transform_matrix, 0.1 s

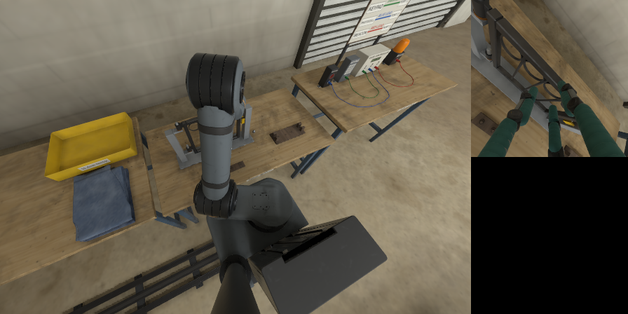R 555 -10 342, 64 1 -76, 76 -1 64, 43. Base. Camera 0 142 929, 45 -20 -87, -41 -91 0
matrix: -0.003 0.765 0.645 0.555 1.000 -0.006 0.012 -0.010 0.013 0.645 -0.764 0.342; gripper: 0.043
base: 0.000 0.000 0.000

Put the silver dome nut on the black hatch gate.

matrix: 0.023 0.761 0.648 0.529 1.000 -0.019 -0.013 -0.042 0.002 0.648 -0.762 0.331; gripper: 0.038
